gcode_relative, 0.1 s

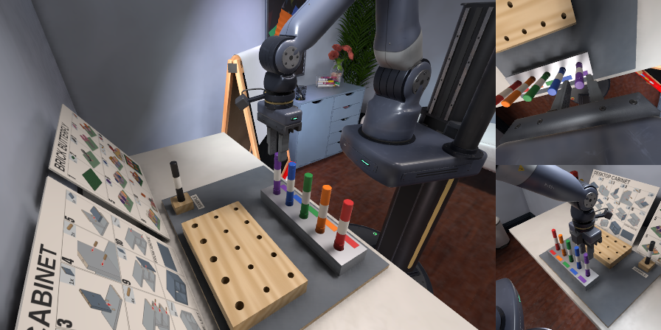R 453 116 174, 0 0 -100, 34 -94 0, 32. Base. Camera 613 640 471, -14 -84 -52, -98 18 -3

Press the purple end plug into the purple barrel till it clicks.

G4 P0
